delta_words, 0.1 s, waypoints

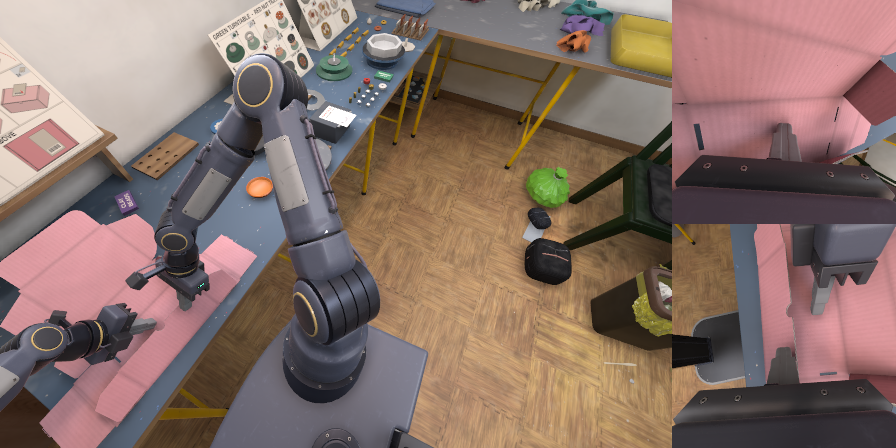R -355 670 211, -23 90 -36, -85 0 53, 0. L -453 715 176, 25 88 41, 47 -48 74, 0. Base. Head -66 57. Camera 730, 0 84 55, 100 0 0

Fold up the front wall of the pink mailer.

R right 7 up 8 near 4 tipaway 0 L right 1 down 11 near 1 tipnear 1 B500500500 E503500
